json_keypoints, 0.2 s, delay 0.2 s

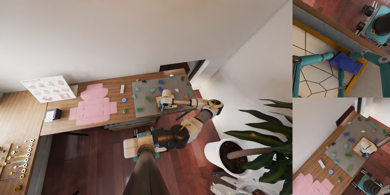R 346 -263 890, -10 -1 -100, 0 100 -1, 46, tips 0 -29 200, 25 15 199, -26 15 200. Base. Camera 35 -20 1970, 40 -6 -92, -17 -99 0
{"arm": {"points": [357.6, -261.3, 1009.5, 345.9, -296.1, 890.6, 345.7, -229.8, 889.6], "thumb": [0.0, -29.4, 199.6], "index": [25.5, 15.0, 199.3], "middle": [-25.7, 14.9, 199.9]}, "base": [0.0, 0.0, 0.000]}

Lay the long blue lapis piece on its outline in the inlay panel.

{"arm": {"points": [357.1, -260.7, 1023.1, 345.3, -295.6, 904.2, 345.0, -229.2, 903.3], "thumb": [0.0, -28.9, 199.4], "index": [26.0, 15.2, 199.3], "middle": [-25.5, 14.6, 199.9]}, "base": [0.0, -0.1, 0.000]}
